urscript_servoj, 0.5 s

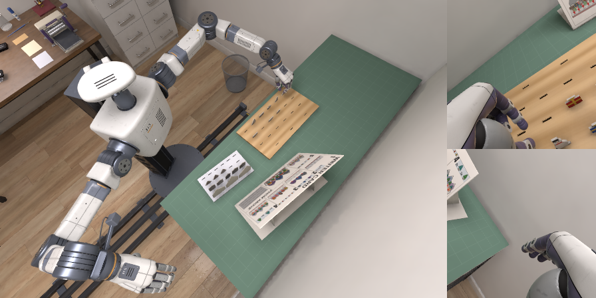R joints 12 96 34 102 98 -97 16, 402 -478 1164, 0 0 -100, 100 0 0, 96, tips 15 -12 123, 21 106 124, 4 106 125, -13 107 122, -28 104 102. L joints 111 73 -118 85 108 -40 -16, 610 445 894, 9 -5 -99, -93 35 -10, 4, tips 15 -33 124, 16 -61 125, 7 -43 74, -10 -41 66, -21 -39 60. Torso joints 586. Base. Camera 629 -346 1877, -19 35 -92, 94 32 -8
servoj([0.2075, 1.6814, 0.5974, 1.7867, 1.7034, -1.7011, 0.2792]) # right
rq_move(0) # right
set_thumb([0.015, -0.012, 0.123]) # right
set_index([0.021, 0.106, 0.124]) # right
set_middle([0.004, 0.106, 0.125]) # right
set_ring([-0.013, 0.107, 0.122]) # right
set_little([-0.028, 0.104, 0.102]) # right
servoj([1.9336, 1.2665, -2.0675, 1.4891, 1.8873, -0.7002, -0.2752]) # left
rq_move(244) # left
set_thumb([0.015, -0.033, 0.124]) # left
set_index([0.016, -0.061, 0.125]) # left
set_middle([0.007, -0.043, 0.074]) # left
set_ring([-0.010, -0.041, 0.066]) # left
set_little([-0.021, -0.039, 0.060]) # left
set_torso([0.586])
set_base([0.000, 0.000, 0.0000])

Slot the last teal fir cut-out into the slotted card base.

servoj([1.8509, 1.2394, -2.0179, 1.3346, 2.0050, -0.7159, -0.4493]) # left
rq_move(245) # left
set_middle([0.006, -0.043, 0.074]) # left
set_little([-0.021, -0.039, 0.059]) # left
set_base([0.000, 0.000, -0.0001])
